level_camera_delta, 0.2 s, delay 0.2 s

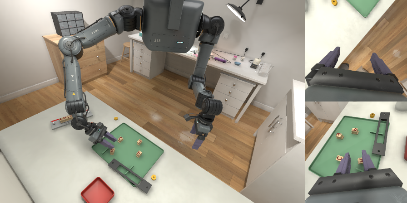R -153 710 490, 75 65 -10, -13 -1 -99, 36. L 272 603 468, -11 99 -8, 14 10 98, 94. Base. Camera 1580, 6 63 78, 100 -10 0

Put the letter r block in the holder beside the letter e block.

R496511485501499501500 L500500500500500500500
